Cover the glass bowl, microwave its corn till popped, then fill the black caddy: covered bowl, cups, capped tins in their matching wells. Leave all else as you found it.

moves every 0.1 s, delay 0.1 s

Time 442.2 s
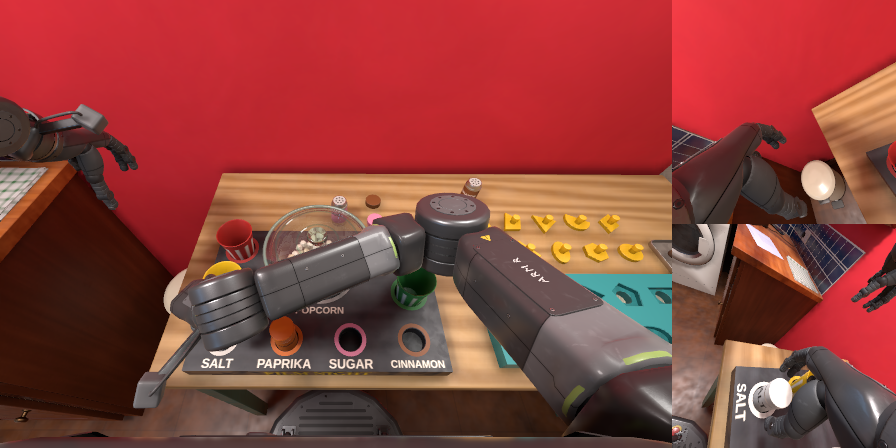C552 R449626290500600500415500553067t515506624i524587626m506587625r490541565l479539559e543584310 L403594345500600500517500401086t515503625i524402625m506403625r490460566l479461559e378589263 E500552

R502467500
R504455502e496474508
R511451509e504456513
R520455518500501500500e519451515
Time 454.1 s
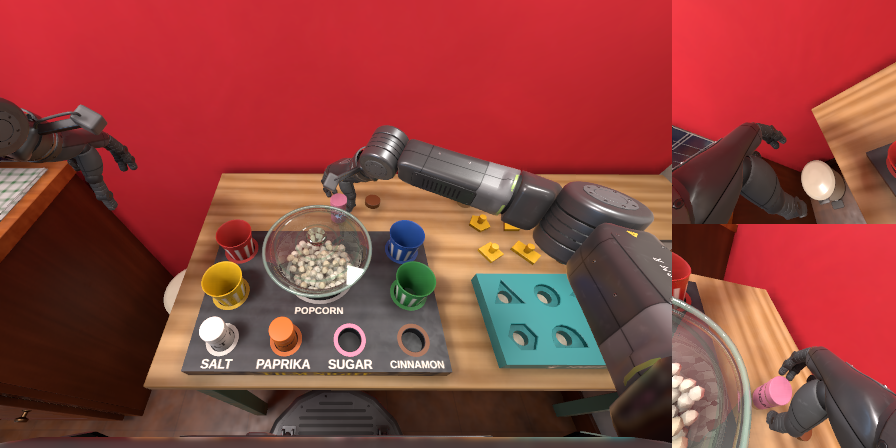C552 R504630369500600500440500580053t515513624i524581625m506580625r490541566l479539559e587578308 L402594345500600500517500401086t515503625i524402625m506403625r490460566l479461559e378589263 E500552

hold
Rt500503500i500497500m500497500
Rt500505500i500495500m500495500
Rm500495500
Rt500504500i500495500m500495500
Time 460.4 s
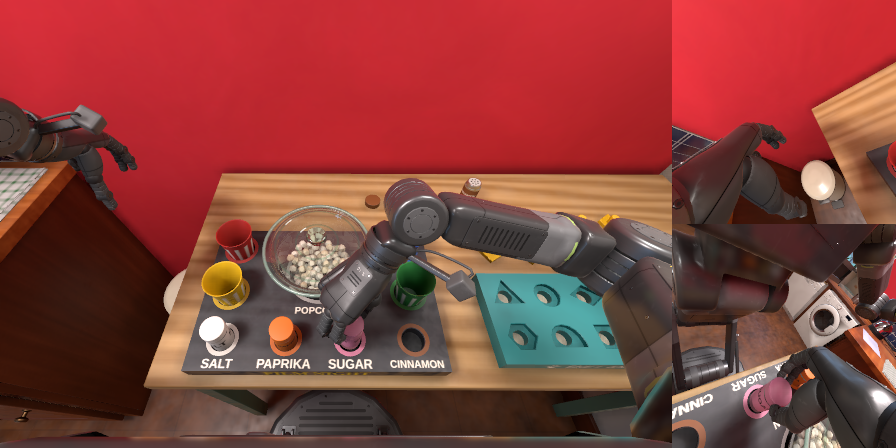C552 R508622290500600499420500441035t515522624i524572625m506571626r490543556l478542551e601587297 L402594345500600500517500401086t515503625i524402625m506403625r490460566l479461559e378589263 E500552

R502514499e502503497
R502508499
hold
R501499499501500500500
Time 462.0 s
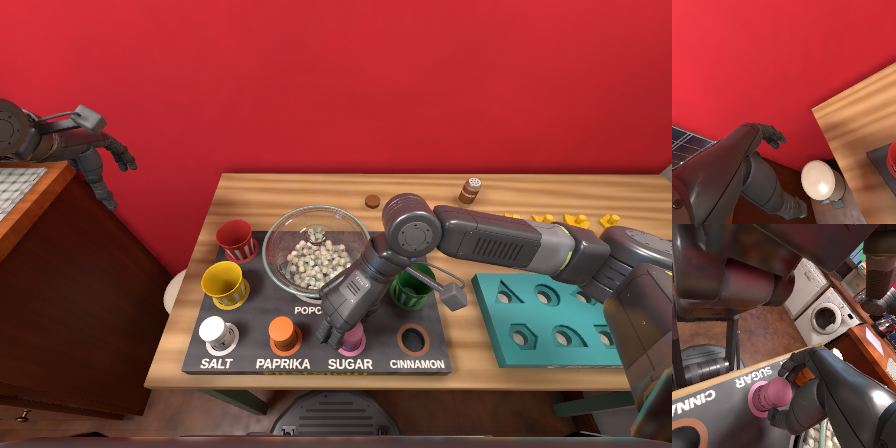C552 R508627290500600500420500441054t515513625i524581625m506581626r490542557l478541552e601588297 L402594345500600500517500401086t515503625i524402625m506403625r490460566l479461559e378589263 E500552

Rr500497504
Rr500499505l501499503
hold
Rl501499503
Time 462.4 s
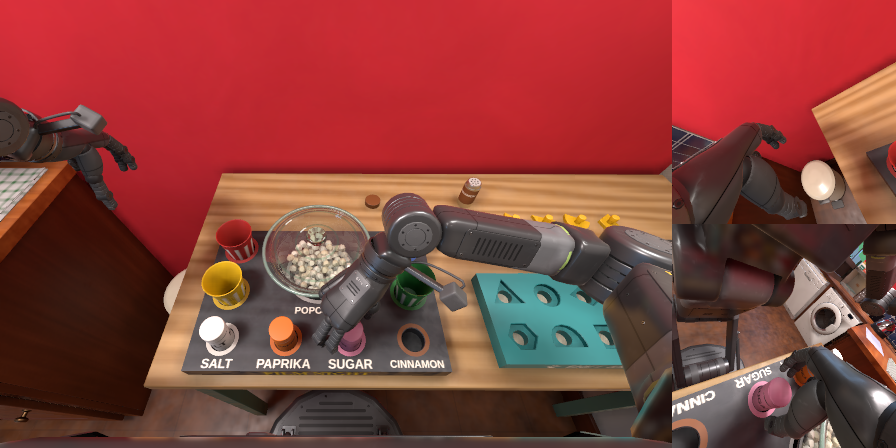C552 R508627290500600500420500441067t515506624i524587625m506587626r490540563l479539557e601588297 L402594345500600500517500401086t515503625i524402625m506403625r490460566l479461559e378589263 E500552

R501497499l500500502
R501487499r500500501
R501474500
R502459502500501500500
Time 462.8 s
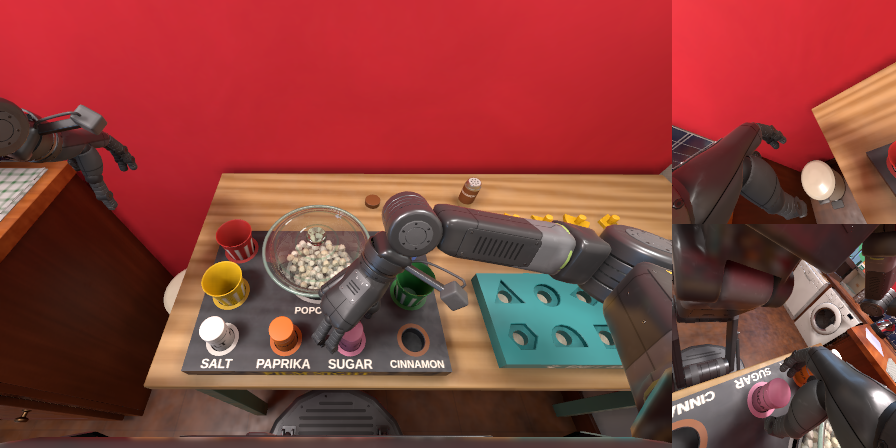C552 R508623290500600500420500441067t515506624i524587625m506587626r490540566l479539559e601585298 L402594345500600500517500401086t515503625i524402625m506403625r490460566l479461559e378589263 E500552

R503451507500503500500
R505452520500508500500
R508460534500513500500
R511476545499517500500
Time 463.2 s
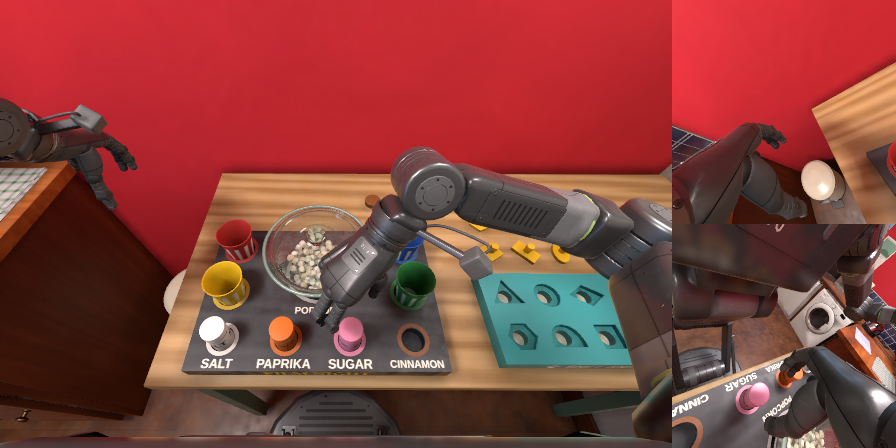C552 R509605296500600500415500447067t515506624i524588625m506587626r490540566l479539559e602576301 L402594345501600500517500401086t515503625i524402625m506403625r490460566l479461559e378589263 E500552

R513489550499519500500
R513498551500519500500e509493496
R512499552501520500500e506493498
R511499551501520500500e502495500
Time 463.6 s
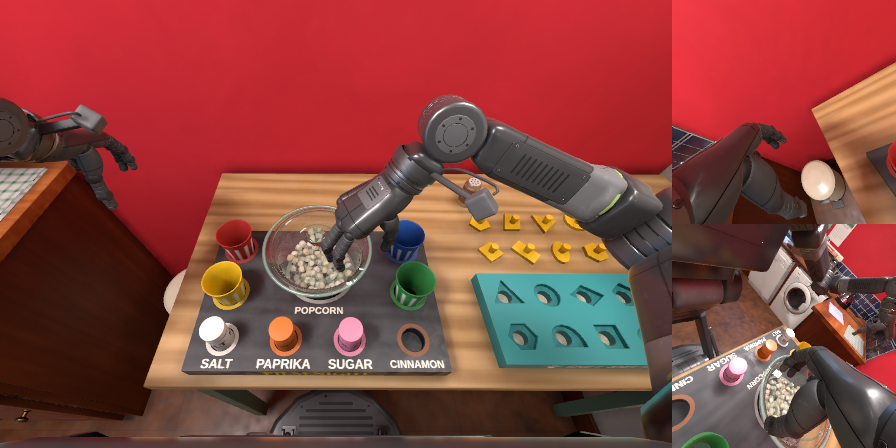C552 R514600317500600499404500471067t515506624i524588625m506587626r490540566l479539559e605572300 L402594345500600500517500401086t515503625i524402625m506403625r490460566l479461559e378589263 E500552

R512499552501520500500e500496501
R512499551501519500500e497496503
R512500551501519500500e495494505
R512499552501520500500
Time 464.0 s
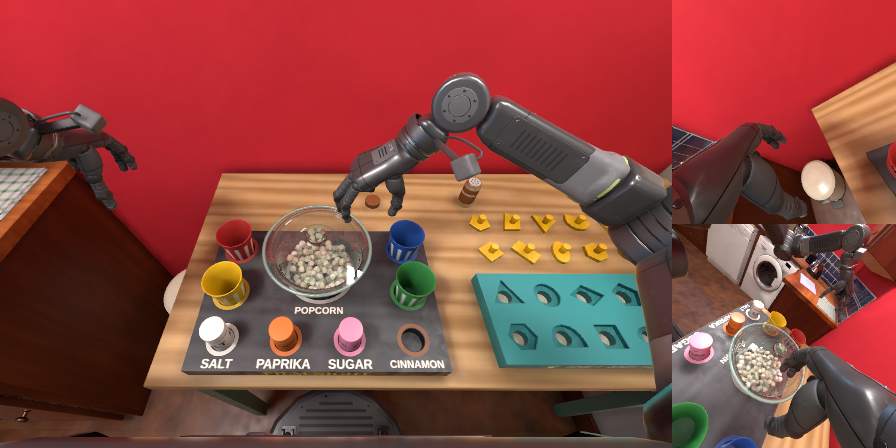C552 R518601339500600499400500500067t515506624i524588625m506587626r490540566l479539559e604571301 L402594345500600500517500401086t515503625i524402625m506403625r490460566l479461559e378589263 E500552

R512499551501520500500
R512499551501520500500
R511500551501520500500
R511503552501520500500
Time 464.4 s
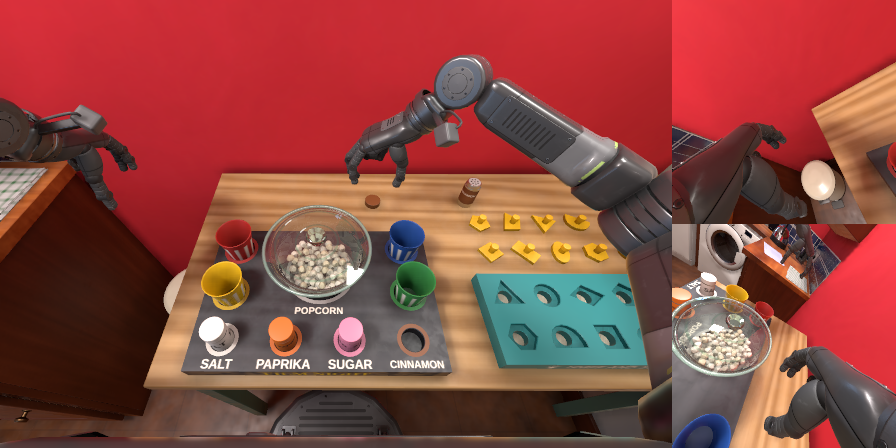C552 R523601361500600499404500528067t515506624i524588625m506587626r490540566l479539559e600569304 L402594345500600500517500401086t515503625i524402625m506403625r490460566l479461559e378589263 E500552

R511508550501519500500
R510523543501516500500
R508538533501513500500e485511505
R505550519501508499500e488519501
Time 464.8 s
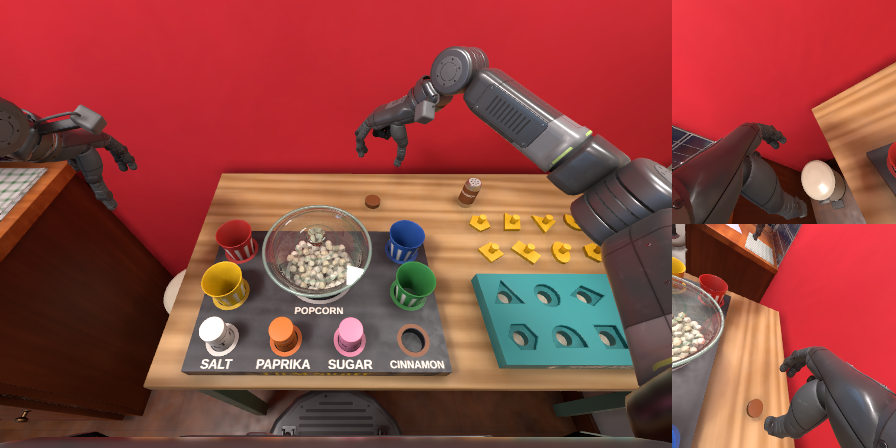C552 R528610382500600499415500553067t515506624i524588625m506587626r490540566l479539559e592571308 L402594345500600500517500401086t515503625i524402625m506403625r490460566l479461559e378589262 E500552

R503555507e491524498
R500556500e492525496
R501552498e492523496
R500540498e492518497
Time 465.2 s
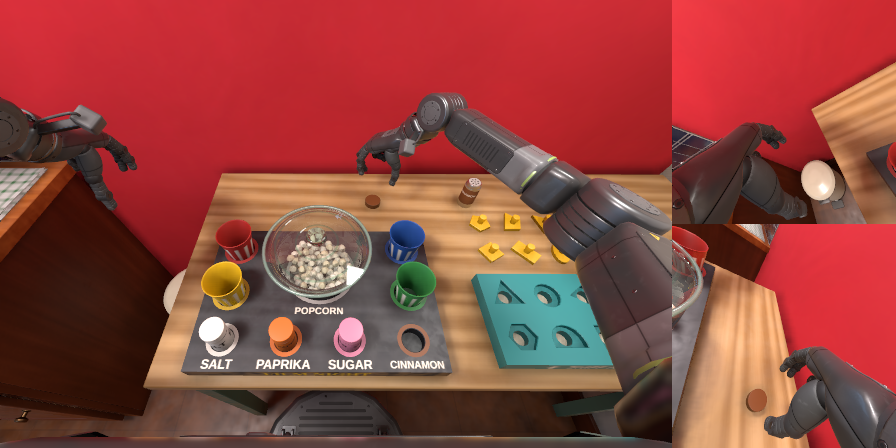C552 R528632384500600500417501556067t515506624i524588625m506587626r490540566l479539559e589580306 L402594345500600500517500401086t515503625i524402625m506403625r490460566l479461559e378589262 E500552

R500527498
R500513499
hold
hold
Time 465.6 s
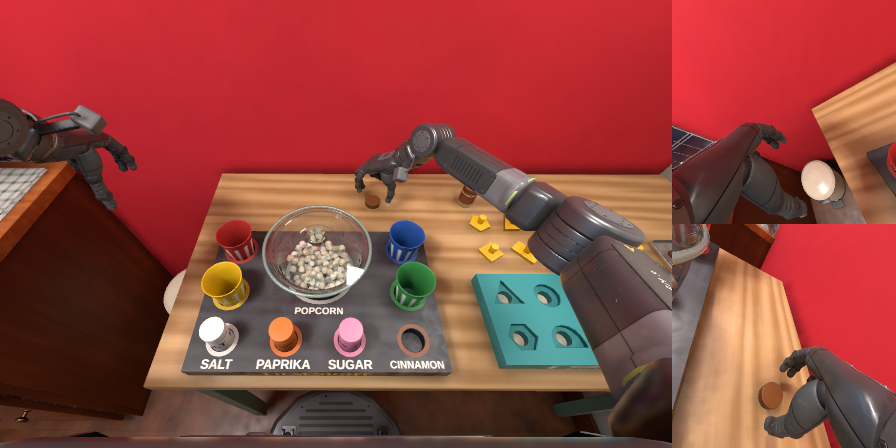C552 R528640384500600500417500556067t515506624i524588625m506587626r490540566l479539559e587584306 L402594345500600500517500401086t515503625i524402625m506403625r490460566l479461559e378589262 E500552

hold
hold
R502507499t500502500i500497500m500497500
R502514500t500505500i500495500m500495500
R501517499i500495500
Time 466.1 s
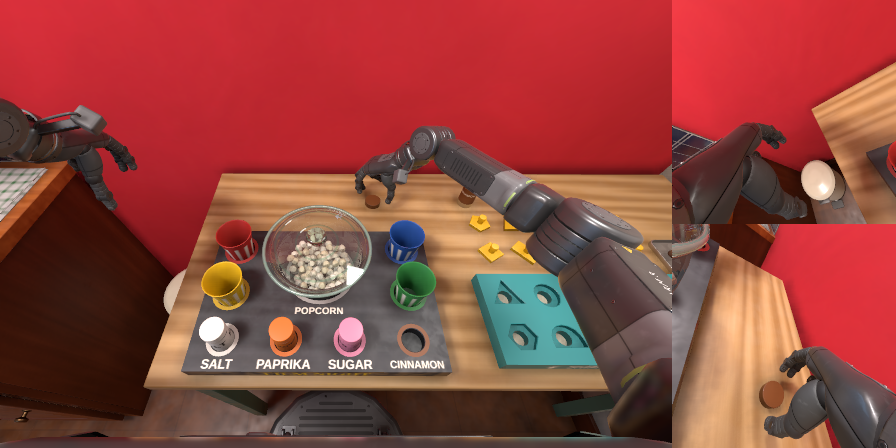C552 R528644385500600500417500556061t515509624i524584625m506584626r490540566l479539559e586585306 L402594345500600500517500401086t515503625i524402625m506403625r490460566l479461559e378589262 E500552

R501513499t500504500i500495500m500495500
R502507499t500504500i500495500m500495500
R502502499t500504500i500495500m500494499
R501499499t500504500i500495500m500494499
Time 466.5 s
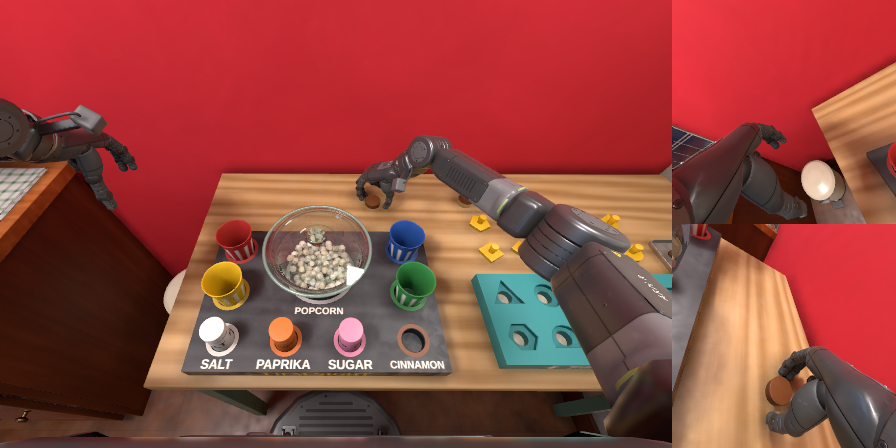C552 R528647385500600500417500556051t515513624i524579625m506579626r490540566l479539559e585587305 L402594345500600500517500401086t515503625i524402625m506403625r490460566l479461559e378589262 E500552

Rt500504500i500495500m500494500
Rt500504500i500495500
Rt500504500i500495500m500495500
Rt500504500i500495500m500495500
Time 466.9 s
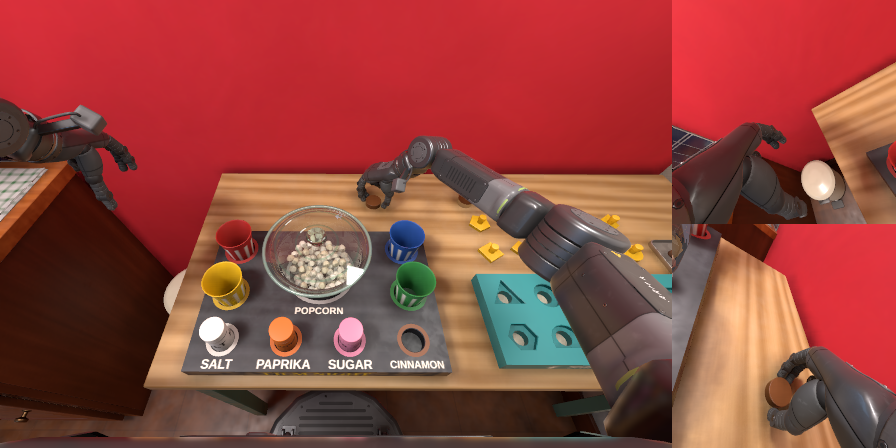C552 R528647385500600500417500556041t515517624i524573625m506573625r490540566l479539559e585587305 L402594345500600500517500401086t515503625i524402625m506403625r490460566l479461559e378589262 E500552

Rt500505500i500495500m500495500
Rt500500499i499495500m500495500
Rt500507499i499498500m500498499
Rt501514498i499496499m500496498r500500497l500501498
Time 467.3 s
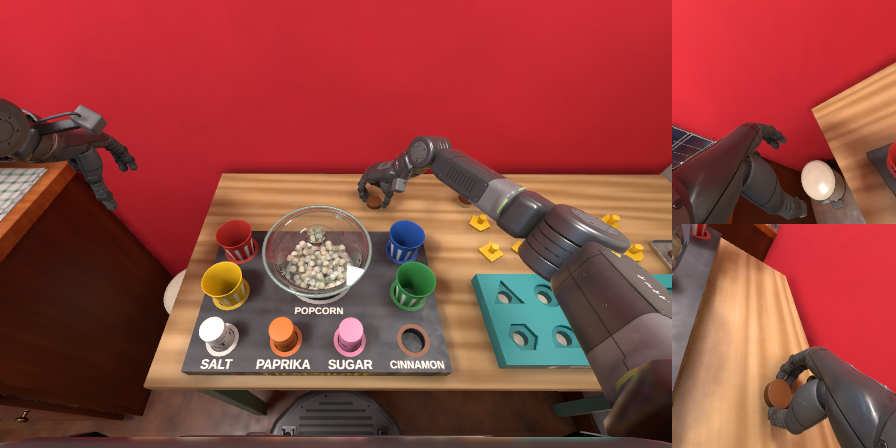C552 R528647385500600500417500555037t515517624i524570626m506569626r490540566l479539559e585587305 L402594345500600500517500401086t515503625i524402625m506403625r490460566l479461559e378589262 E500552

Rt502521496i499494498m500494497l501500497
Rt502518496r500500497
Rt501518496i499490498m500490497r500500497l501501498
Ri499489498r500500497l501500498
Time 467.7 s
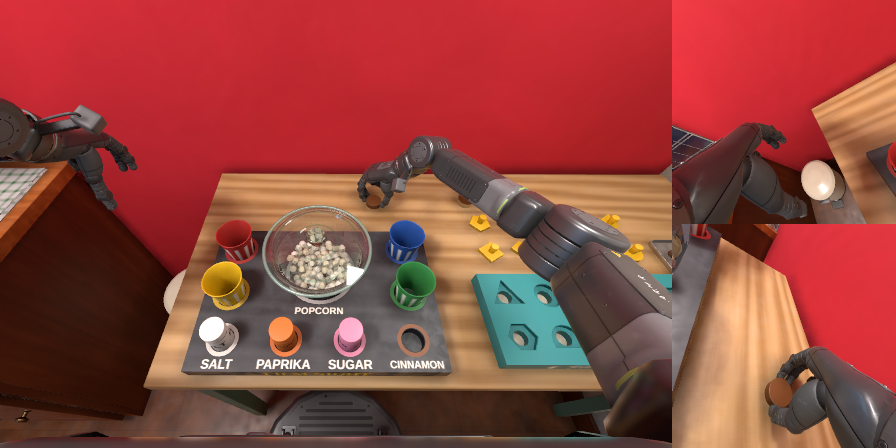C552 R528647385500600500417500555035t515521624i524571625m506570625r490540562l479539556e585587305 L402594345500600500517500401086t515503625i524402625m506403625r490460566l479461559e378589262 E500552

R501497499r500500497l500500498
R502488499r500500497l500500498
R506478499500502501500
R520473499500506501500r500501497l500501498
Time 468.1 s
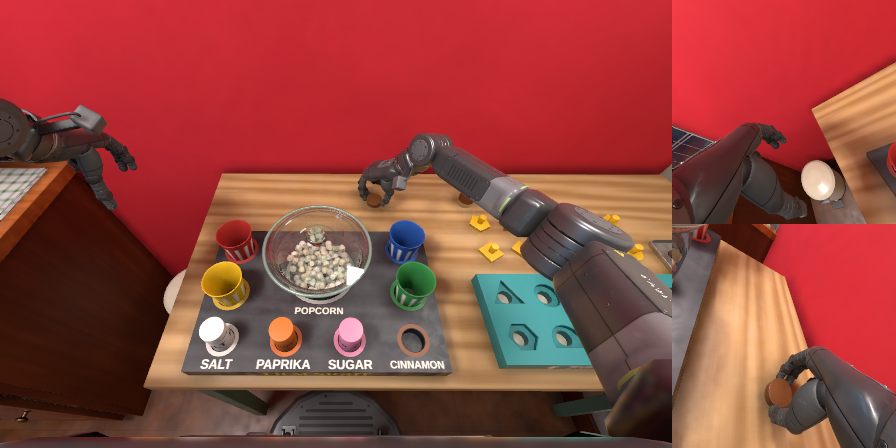C552 R529643384500600500417500556035t515520624i524570626m506569625r491540559l479540554e587585305 L402594345500600500517499401086t515503625i524402625m506403625r490460566l479461559e378589262 E500552

R535473499500509500500
R546476499500512500500e533486489
R550479499500513500500r499501499l500501499
R551482499499513500500
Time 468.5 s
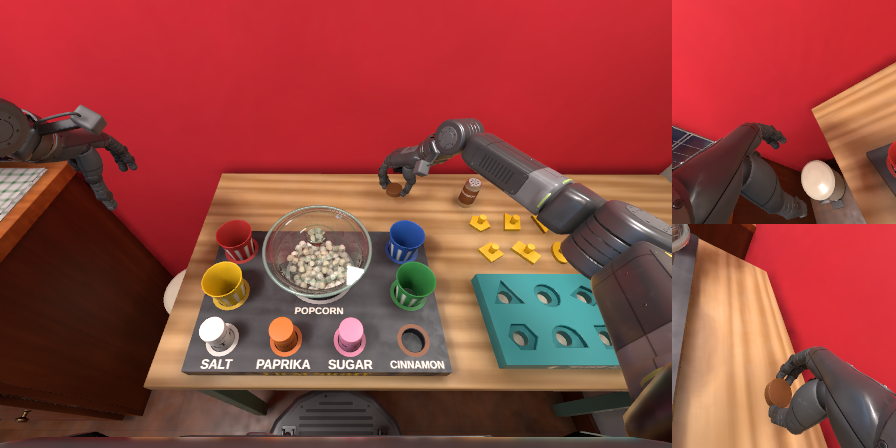C552 R546633385500600500427500569035t515520624i524570626m506569625r490541557l479541552e600580300 L402594345500600500517500401086t515503625i524402625m506403625r490460566l479461559e378589262 E500552

R551482499499513500500
R551481499500514500500r500502499l500501499
R551481499500514500500
R551481500500513500500
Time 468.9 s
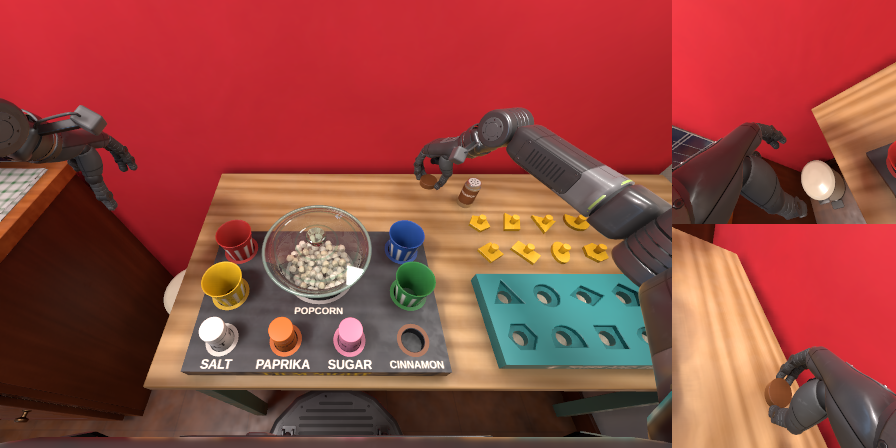C552 R567626385500600500442500582035t515520624i524570626m506569625r490543556l478542551e611576294 L402594345500600500517499401086t515503625i524402625m506403625r490460566l479461559e377589262 E500552

R550481500500513500500e519487486
R547482499500513500500e517487488
R543484499500512500500e514489488
R534488499500509500500
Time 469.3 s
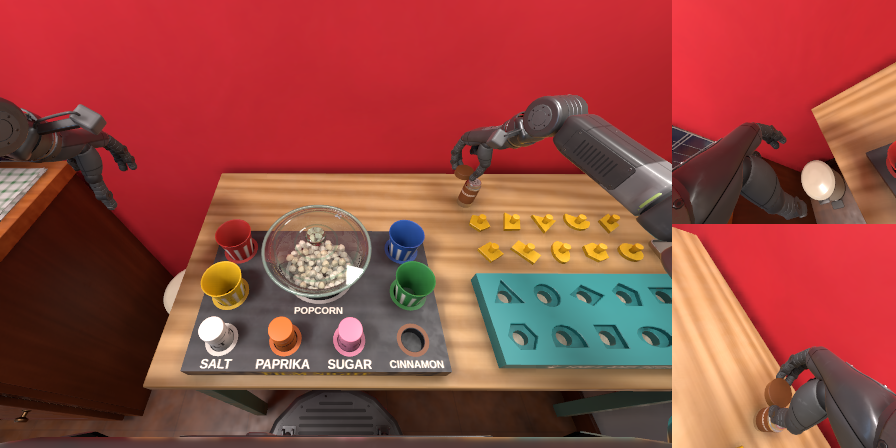C552 R586619385500600500458500591035t515520624i524570626m506569625r490543556l478542551e618571288 L402594345500600500517500401086t515503625i524402625m506403625r490460566l479461559e377589263 E500552

R523491499500506499500
R511495499
hold
hold
